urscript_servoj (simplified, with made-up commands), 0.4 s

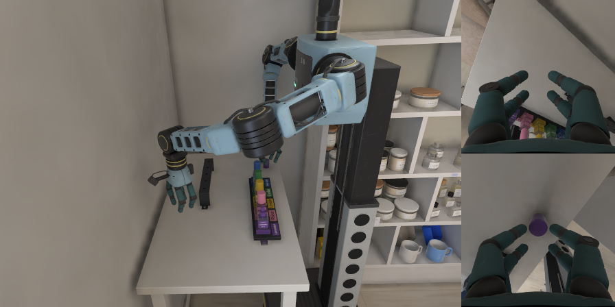R joints 51 78 -122 131 -154 52 54, 177 -281 47, 0 0 -100, -90 -44 0, 33, tips 18 -24 131, 19 25 131, -19 25 131, -19 -25 131. L joints 77 36 -98 82 -98 73 -10, 519 181 165, 0 0 -100, 53 -85 0, 29, tips 19 23 131, 19 -23 131, -19 -23 131, -19 23 131. Torso joints 897. Base. Camera 373 977 741, -1 -89 -46, -100 4 -4
right: servoj([0.8988, 1.3668, -2.1223, 2.2939, -2.6887, 0.9073, 0.9368])
right: rq_move(179)
right: set_thumb([0.018, -0.024, 0.131])
right: set_index([0.019, 0.025, 0.131])
right: set_middle([-0.019, 0.025, 0.131])
right: set_ring([-0.019, -0.025, 0.131])
left: servoj([1.3489, 0.6352, -1.7153, 1.4285, -1.7147, 1.2712, -0.1810])
left: rq_move(188)
left: set_thumb([0.019, 0.023, 0.131])
left: set_index([0.019, -0.023, 0.131])
left: set_middle([-0.019, -0.023, 0.131])
left: set_ring([-0.019, 0.023, 0.131])
set_torso([0.897])
set_base([0.000, 0.000, 0.0000])

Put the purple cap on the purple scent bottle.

right: servoj([0.8727, 1.3240, -2.1204, 2.2415, -2.7095, 0.8827, 0.9654])
right: rq_move(229)
right: set_thumb([0.018, -0.021, 0.130])
right: set_index([0.019, 0.020, 0.130])
right: set_middle([-0.019, 0.019, 0.130])
right: set_ring([-0.019, -0.019, 0.130])
left: servoj([1.3486, 0.6361, -1.7156, 1.4300, -1.7153, 1.2707, -0.1802])
left: rq_move(187)
left: set_thumb([0.019, 0.022, 0.131])
left: set_ring([-0.019, 0.024, 0.131])
set_base([0.000, 0.000, -0.0001])
